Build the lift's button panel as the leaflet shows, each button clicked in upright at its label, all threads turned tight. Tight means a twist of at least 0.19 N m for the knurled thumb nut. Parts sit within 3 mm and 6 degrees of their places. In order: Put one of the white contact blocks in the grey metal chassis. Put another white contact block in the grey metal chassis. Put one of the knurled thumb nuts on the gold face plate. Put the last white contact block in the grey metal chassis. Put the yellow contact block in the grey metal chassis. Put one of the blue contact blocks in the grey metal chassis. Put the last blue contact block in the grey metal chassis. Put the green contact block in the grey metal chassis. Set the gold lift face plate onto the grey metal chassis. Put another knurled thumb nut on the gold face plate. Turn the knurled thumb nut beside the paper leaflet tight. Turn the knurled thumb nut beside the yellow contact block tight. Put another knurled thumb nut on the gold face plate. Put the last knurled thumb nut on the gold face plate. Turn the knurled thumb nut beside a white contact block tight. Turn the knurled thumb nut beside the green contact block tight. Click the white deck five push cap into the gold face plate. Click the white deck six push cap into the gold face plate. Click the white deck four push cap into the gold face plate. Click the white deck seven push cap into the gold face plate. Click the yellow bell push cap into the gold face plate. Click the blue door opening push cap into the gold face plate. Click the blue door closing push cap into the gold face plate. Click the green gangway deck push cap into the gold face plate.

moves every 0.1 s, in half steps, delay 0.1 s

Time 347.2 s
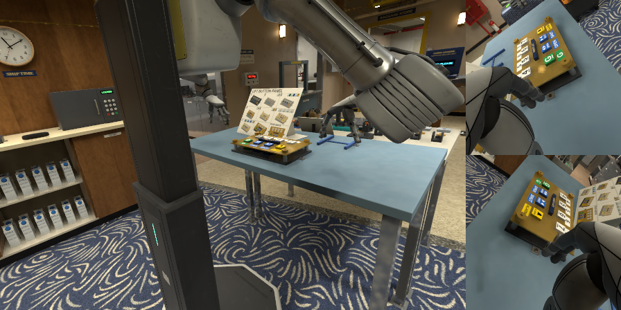C519 R586557434500600500446500584104t509490633i526612635m507612636r489544572e565515337 L474557555500600499421501561104t509510633i526387635m507387635r489457572e382467552

hold
L498498499
hold
hold
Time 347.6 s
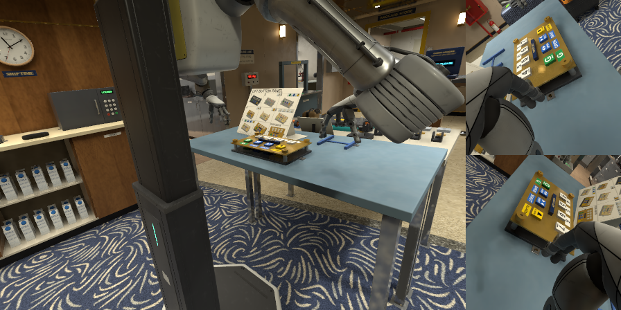C519 R586557434500600500446500584104t509490633i526612635m507612636r489544572e565515337 L474557555500600499421501561104t509510633i526387635m507387635r489457572e382467552

hold
hold
hold
hold
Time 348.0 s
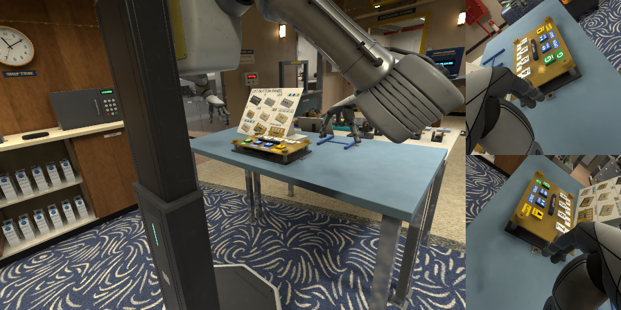C519 R586557434500600500446500584104t509490633i526612635m507612636r489544572e565515337 L474557555500600499421501561104t509510633i526387635m507387635r489457572e382467552

done
